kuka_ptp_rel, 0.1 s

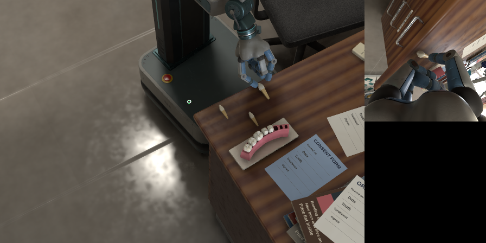R joints 103 -123 34 138 18 -23 32, 418 -123 48, 58 -10 -81, 80 -13 59, 0, tips 0 22 128, 24 0 158, 0 -18 96, -24 0 158. Torso joints 577. Base. Camera 1132 -944 1737, -39 27 -88, 62 78 -3

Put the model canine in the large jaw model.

PTP_REL {A1 -0.01, A2 0.01, A3 0.81, A4 -0.22, A5 0.08, A6 -0.56, A7 0.20}
